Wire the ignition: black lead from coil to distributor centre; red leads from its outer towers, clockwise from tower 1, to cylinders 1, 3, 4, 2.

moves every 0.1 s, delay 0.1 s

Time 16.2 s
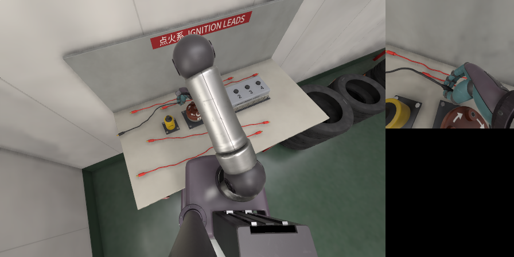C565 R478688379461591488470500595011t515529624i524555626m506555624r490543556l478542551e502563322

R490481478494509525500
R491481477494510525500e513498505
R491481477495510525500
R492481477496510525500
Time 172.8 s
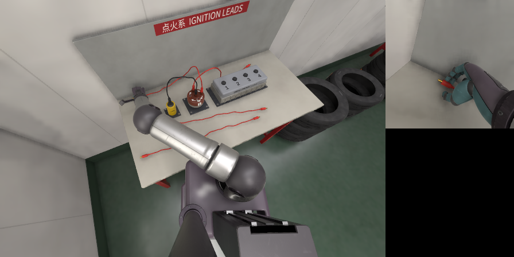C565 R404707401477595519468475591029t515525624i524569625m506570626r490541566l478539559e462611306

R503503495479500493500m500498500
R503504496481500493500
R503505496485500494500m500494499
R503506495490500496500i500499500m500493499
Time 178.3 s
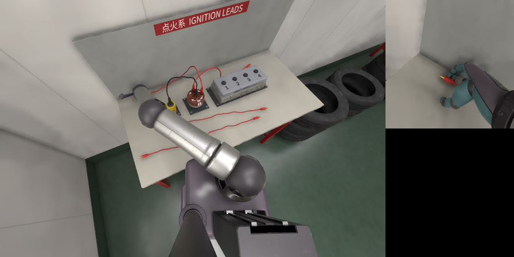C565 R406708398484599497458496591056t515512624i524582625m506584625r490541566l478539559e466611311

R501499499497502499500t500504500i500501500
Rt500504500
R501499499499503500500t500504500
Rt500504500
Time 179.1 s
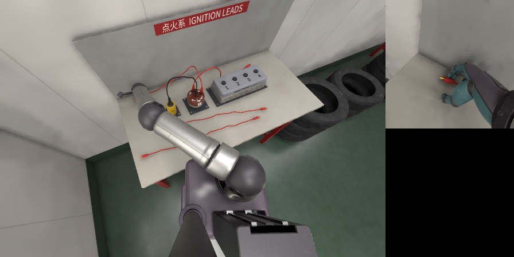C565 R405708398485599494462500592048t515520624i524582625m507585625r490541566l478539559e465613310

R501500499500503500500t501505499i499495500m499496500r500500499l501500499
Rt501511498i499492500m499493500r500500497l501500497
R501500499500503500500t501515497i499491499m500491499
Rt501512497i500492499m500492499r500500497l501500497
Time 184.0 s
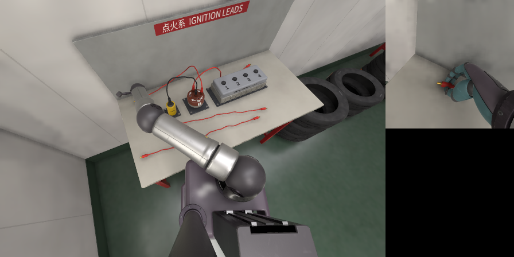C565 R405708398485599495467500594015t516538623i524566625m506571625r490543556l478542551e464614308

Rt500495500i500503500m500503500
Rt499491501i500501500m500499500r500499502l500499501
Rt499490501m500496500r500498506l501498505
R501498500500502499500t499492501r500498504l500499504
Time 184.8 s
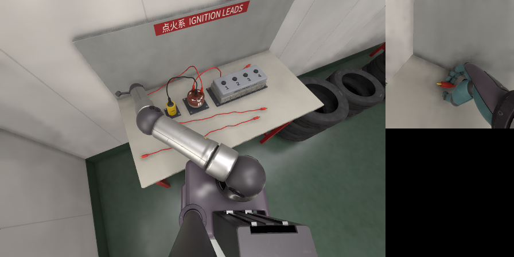C565 R405708399485599496473500596029t515525624i524569625m506570625r490541562l478540556e463617307

Rt500499500r500500502
Rr500500502l501500502
Rr500500502
R501499499i500500501
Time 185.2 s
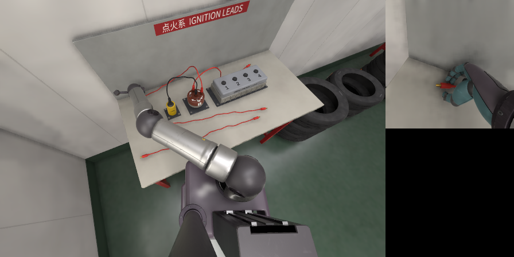C565 R405708400485599496479500598030t515524624i524569625m506570625r490541564l479540559e462619306

Rr500499501l500500501
Rr500499501
R501499499501499501500
R501499499501497501500r500500501
R501499499500493501500
R501499499500488500500
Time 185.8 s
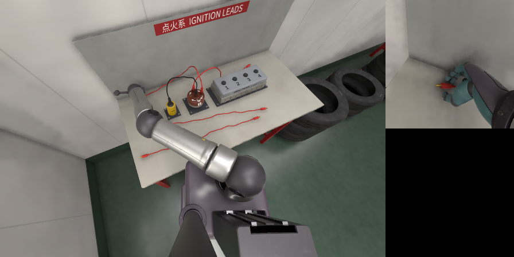C565 R405708400485599497477500597030t515524624i524569626m506570625r490540566l478539559e462618306

R500499500500483500500e510491518
R500499500500480500500
R500499500500479501500
R500499500501479501500
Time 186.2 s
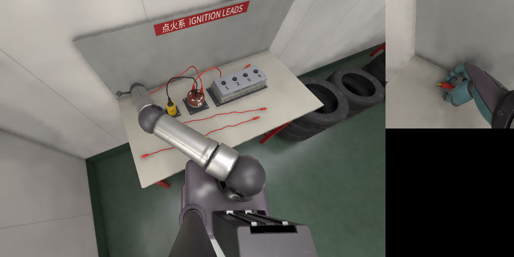C565 R405709400486599494461500592030t515524624i524569626m506570625r490540566l478539559e466616312

R500498500501481501500m500500501
R500498500501485501500m500501501
R500498500500489501500
hold
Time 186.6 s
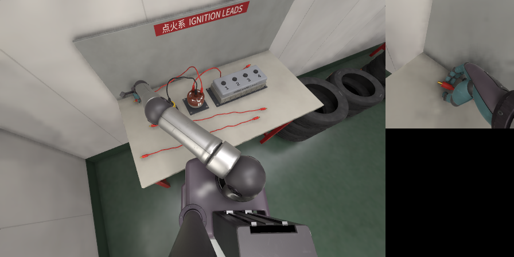C565 R404709400487599492445499583030t515524624i524569626m506569625r490540566l478539559e471614318

R501498499500497500500
hold
hold
hold
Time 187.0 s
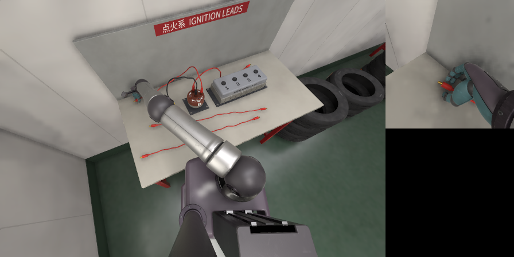C565 R404708400487599491441499581030t515524624i524569626m506570625r490540566l478539559e472614319

R502501499t500503501i500493500m500495500
R502502498
R502502498499500500500t500504501i500493500m500494500
R502502498t500505500i500493500m500495500
Rt500506500i500493500m500495500
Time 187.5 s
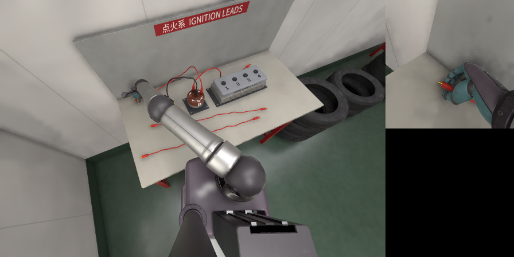C565 R404709400487599491441499581020t515528625i524562626m506564625r490540566l478539559e472615319

Rt500506499i500493499m500495500
Rt500506499i500498499m500495500
Rt500501499m500495500
Rt501507498i499494498m500498499r500500499
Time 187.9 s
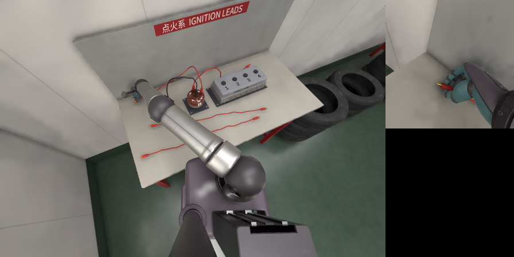C565 R404709400487599491441500581013t515531625i524558626m506560625r490540566l478539559e472615319

Rt501514496i498491498m500496498r500500497l501500498
Rt502520494i498489497m499494497
R502501498r500500497l501500497
Rr500500497
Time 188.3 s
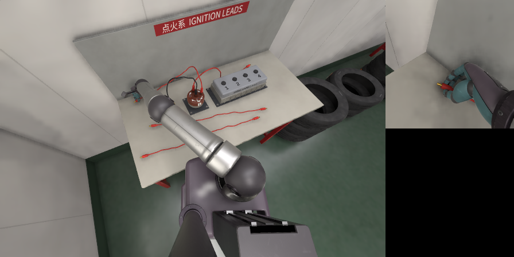C565 R404709400487599491441500581011t515532624i524557626m506559625r490540563l479540558e472615319

Rl501500498
R502499499r500500497l500500498
R502495499
R502485499r500501497l500500498
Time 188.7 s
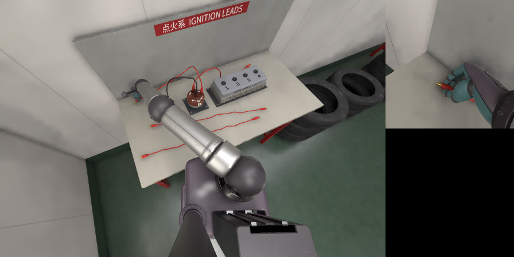C565 R404709400487599490441500581011t515533625i524557626m506559625r490540560l479540555e472615319

R502474498
R501467498m500493497r500501498l500501498
R501469498
R501477499
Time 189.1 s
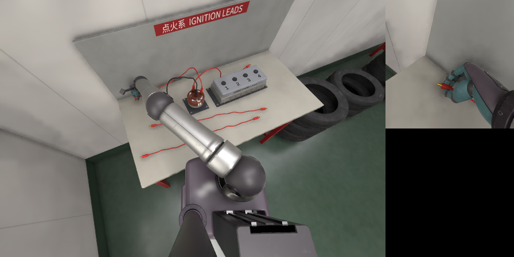C565 R404701400487599490442500581011t515533625i524557626m506559625r490541558l478540552e471608318

Rr500501499l500501499
hold
hold
Ri497489496r499501499l500501499
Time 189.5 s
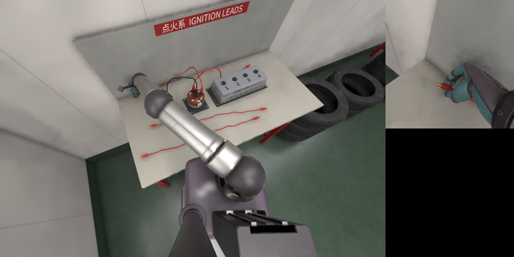C565 R404698400487599490441500581011t515533625i524557626m506559625r490542557l478541552e471606318

hold
hold
hold
hold
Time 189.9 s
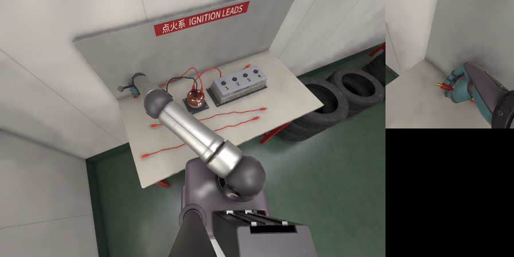C565 R404698400487599490441500581011t514533625i523557626m506559625r489543556l478542551e471606318

R503493498
R506486496
R510473494502500498500e496474489
R515460492503500497500e495462482
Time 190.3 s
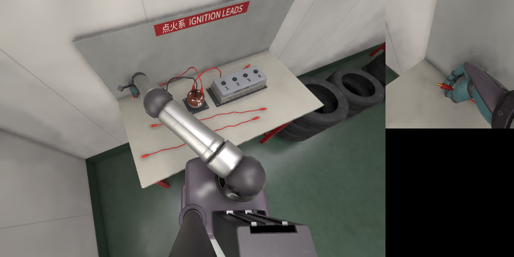C565 R405695399487599491441500581011t514533625i523557626m506559625r489543556l478542551e471602317

R520446491505500493500e493453472
R525436490507501491500
R529431491510501487500
R532430492512501485500
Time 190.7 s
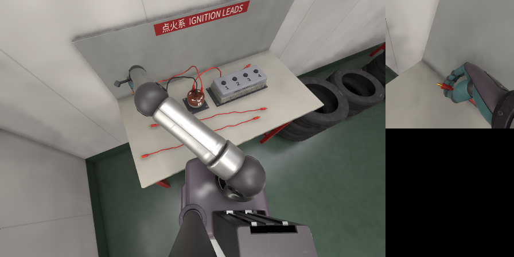C565 R412678397495600497442499581011t514533625i523557626m506559625r489543556l478542551e469586308

R535431496513500483500
R538433500514500483500
R542435505514500482500
R546439508514501482500
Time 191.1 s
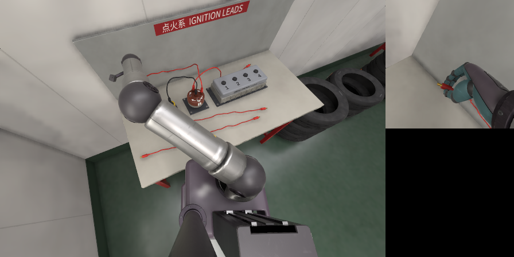C565 R423658398512599511442498581011t514533624i523557626m506559625r489543556l478542551e468574296

R549442512514501482500e498484472
R552446515514501483500e499487477
R554450517514501483500e499490482
R557454519513500483500t504518494e501490487
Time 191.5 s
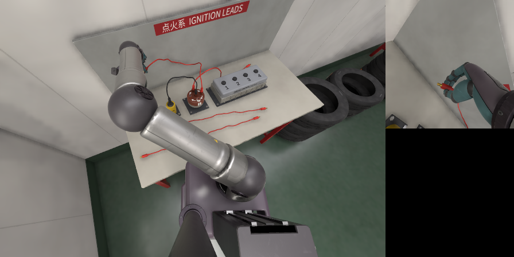C565 R438641403529592525442496581011t514533624i523557626m506559625r489543556l478542551e468568288

R560459521513499483500
R561463522514497483500
R563468522514495484500
R565472521515492484500
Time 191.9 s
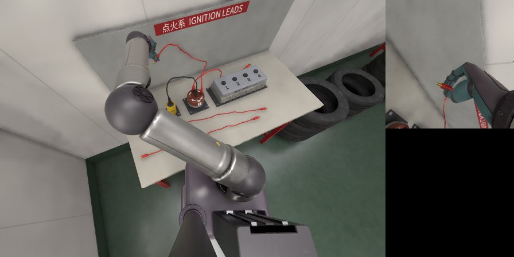C565 R456630410543582538439495579011t515533624i523557626m506559625r489543556l478542551e470564286

R566477520515488485500
R567481519515486486500
R568486518515484486500
R569490516516483487500
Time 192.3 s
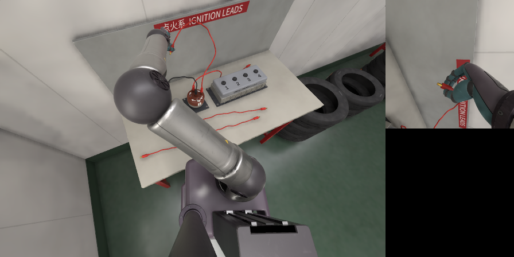C565 R476623417549568555429494570011t515533625i523557626m506559625r489543556l478542551e482554289

R570493515516483488500
R570495513517482489500
R570497511518482490500
R570500510519481491500
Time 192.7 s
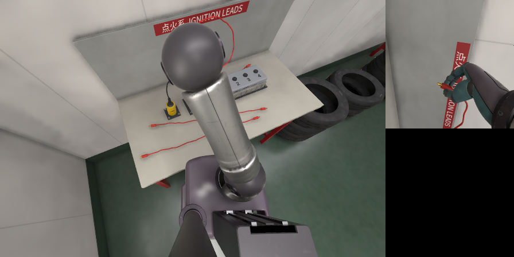C565 R497622423545551574417494555011t515533625i523557626m506559625r489543556l478542551e506543299

R570505508519481492500
R571511506519481493500
R572517504518481494500
R573522502516481495500
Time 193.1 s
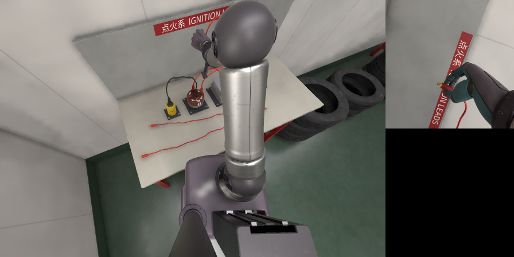C565 R518623426533531589407492537011t515533625i523557626m506559625r489543556l478542551e523543309

R573527501514481497500
R572532499511480498500
R570538497508480499500
R567543495505479499500
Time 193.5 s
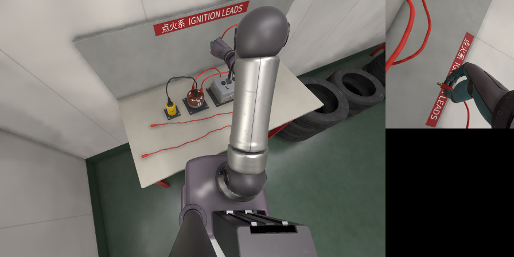C565 R538631428515518597402491516010t516533625i523557626m506559625r489543556l478542551e536553323

R562549492503479500500
R558554491501479500500
R551559489500480500500
R546561489500483500500t501518494
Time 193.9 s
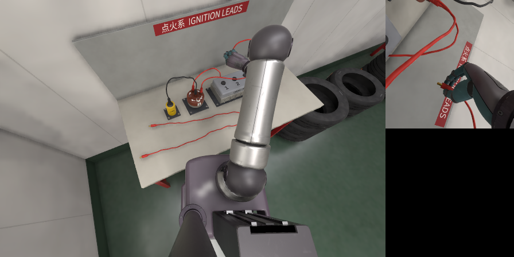C565 R555647426493516599401491495010t516533625i523557626m506559625r489543556l478542551e551570334

R538560489500487500500
R531556490500491500500
R522548492500494500500
R514538494
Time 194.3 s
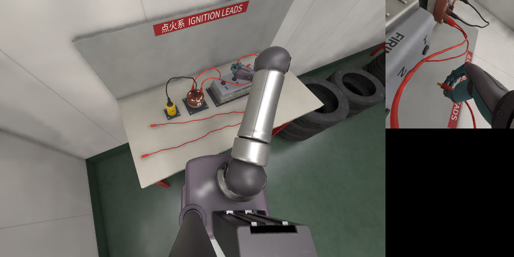C565 R565664423481516597402491483010t515533625i523557626m506559625r489543556l478542551e561587340

R507527496
R503517498
R500509499
hold
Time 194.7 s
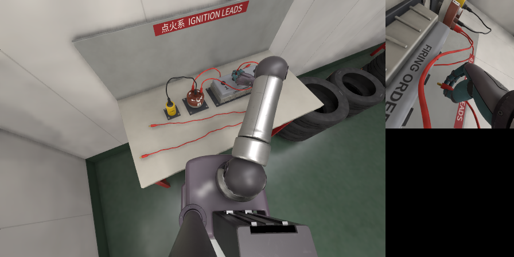C565 R567672422480516597402491481010t515533625i523557626m506559625r489543556l478542551e564594341

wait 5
R499500499
hold
hold
R499501499
R499503499
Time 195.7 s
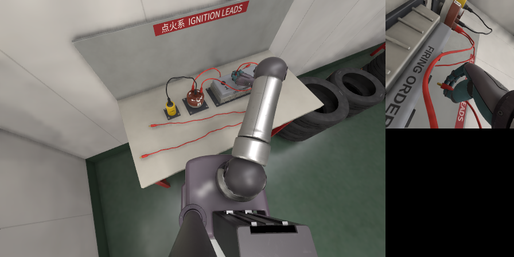C565 R567672422480516597402491481010t515533625i523557626m506559625r489543556l478542551e564594342

R500507499501500500500
R500510500
R500512500
R500512500501500500500
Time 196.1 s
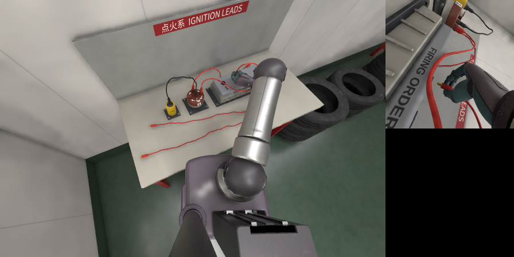C565 R567675423480515597402491481010t515533625i523557626m506559625r489543556l478542551e564597342

R500511499501500500500
R500510499
R500507499
R500506499
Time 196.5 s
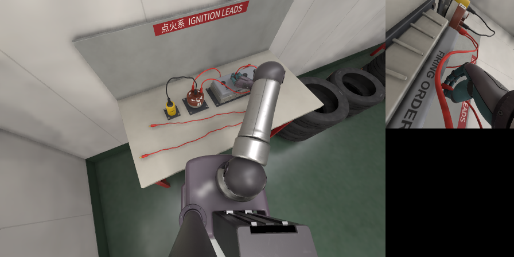C565 R567678423480514597402491481010t515533624i523557626m506559625r489543556l478542551e565600342

hold
R500505499
hold
hold
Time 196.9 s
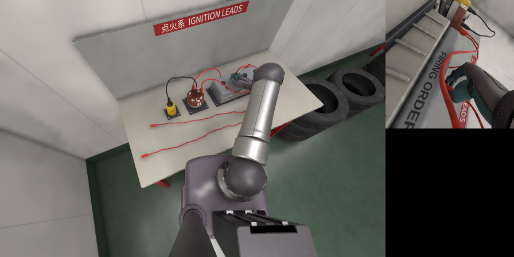C565 R567678423480514597402491481010t513533624i523557626m506559625r489543556l478542551e565601343

R500501499
R501498498
R501496497
hold
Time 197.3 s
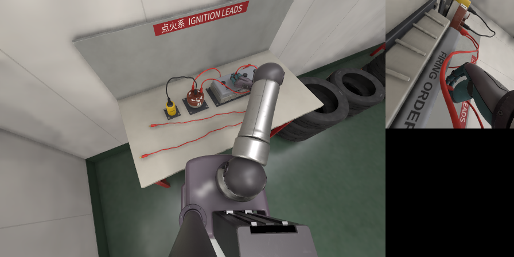C565 R567678423480514597402491481010t514533624i523557626m506559625r489543556l478542551e565600343

R501499497
R501502497
R501504498
R500505498
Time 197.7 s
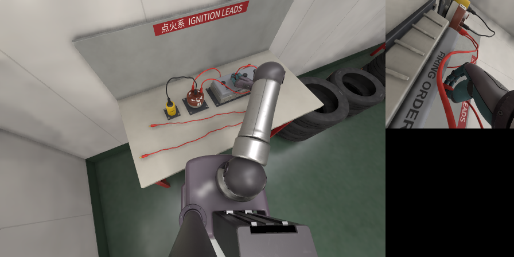C565 R567678422480515597402491481010t514533624i523557626m506559625r489543556l478542551e565600342

hold
hold
hold
R500501499
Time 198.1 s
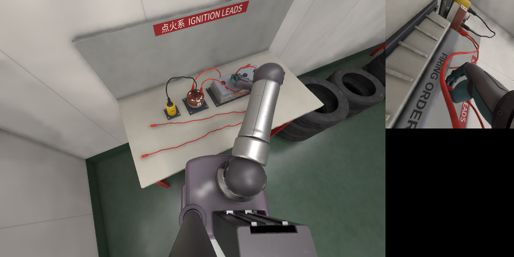C565 R567679422480514597402491481010t514533624i523557626m506559625r489543556l478542551e565601343

Rt505523491i498486494m499490495l501499500
R500503500497500502500t508540480i496477489m499482490r500500501l501499501
R501505500494500505500t511553462i493469482m498474483
R502507500493500508500t511554462m497474483
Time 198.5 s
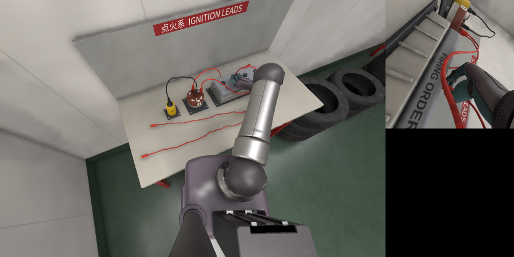C565 R567679423480516597402489481008t514534624i523556626m509558624r490543557l478541552e566601343

R502508500494500511500t512554461i493468481m495472482r500500499
R502509499495501512500l500500499
R502511498496501513500r500501499
R501512497497501512500
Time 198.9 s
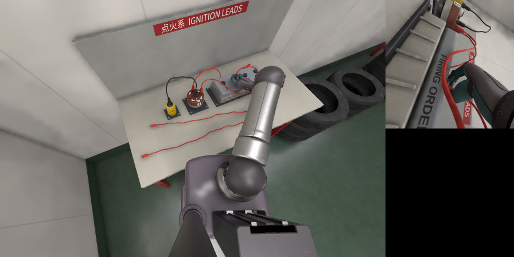C565 R568681423478518596404477482008t512535624i524556626m506559624r490543556l478541551e568605342

R500513497497500511500
R500514497497500508500
R500512498t515553461i493470482m498472482
hold
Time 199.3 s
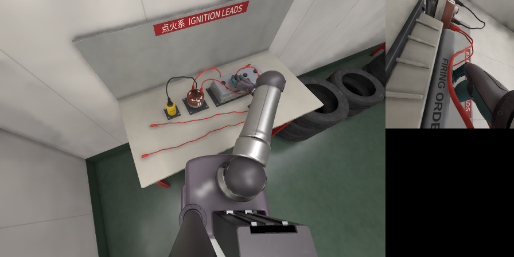C565 R567682423476517596407467483006t508536623i523553625m506560625r490543556l478541551e571609342

R500509498499501499500
R501505499501500492500
R501501500503500485500
R500498500505500480500
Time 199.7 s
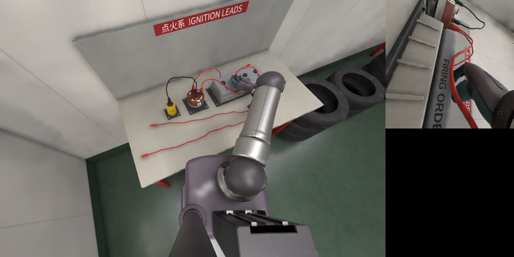C565 R567682423477517596406472482006t508536623i523553625m506560625r490543556l478541551e570608342

R499496500507500479500
R499495500506500484500
R499495500
Rt513554460m498474483
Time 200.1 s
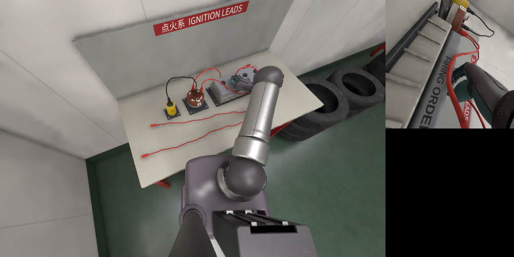C565 R567682422479516597402489481007t511534624i524554625m506558625r490543556l478541551e566603343

R500495501
hold
Rt511554460i492470482m498475484
hold
hold
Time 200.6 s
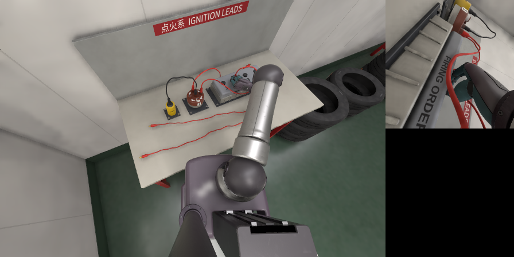C565 R567682422479516597402490481007t511534624i524554625m506558625r490543556l478541551e565603343

R499497500t504532486i496484493m499486493
R499498499501500500500t501500500i499500500m501500500
Rt500498500i499502500m501502500
R499499498500500500500t500497500i499504500m501504500
R500498496t500492499i501511499m500510499r500499502l500500501
R501498490t502491500i500514499m500510500r500500504l501497503
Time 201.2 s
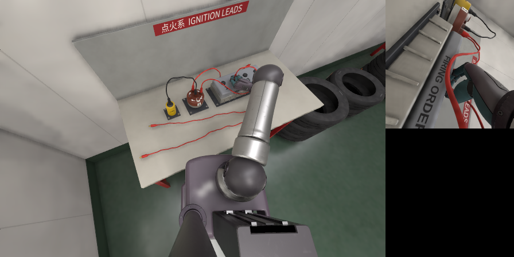C565 R567681422479515597402490481015t512530624i524558626m507562625r490543556l478541551e565602343

R504495480t503495500i499510500m500505500r500499504l501498505
R506492468t502500500i499503500r500497504l501499503
R509487456499500499500t501502500r500497504l501500502
R510481449498500498500i500499500r500499504l500500502
